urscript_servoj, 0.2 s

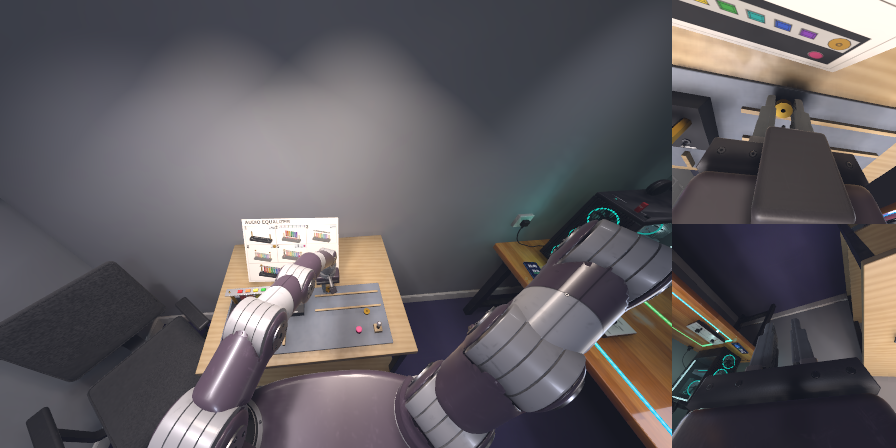R joints 60 23 27 131 0 -22 -45, 221 -466 213, 18 -31 -93, 28 92 -26, 22. L joints -23 83 22 29 0 46 24, 541 -20 31, 0 0 -100, 1 -100 0, 25. Torso joints 898. Base. Camera 25 -10 927, 72 -6 -70, -9 -100 0
servoj([1.0460, 0.3979, 0.4720, 2.2828, 0.0032, -0.3835, -0.7882]) # right
rq_move(196) # right
servoj([-0.4079, 1.4437, 0.3774, 0.5143, -0.0001, 0.8053, 0.4197]) # left
rq_move(188) # left
set_torso([0.898])
set_base([0.000, 0.000, 0.0000])

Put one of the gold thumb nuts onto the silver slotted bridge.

servoj([1.0453, 0.3971, 0.4723, 2.2838, 0.0042, -0.3844, -0.7885]) # right
servoj([-0.3679, 1.3373, 0.4282, 0.5789, -0.0005, 0.7977, 0.4498]) # left
rq_move(255) # left
set_base([0.000, 0.000, -0.0002])
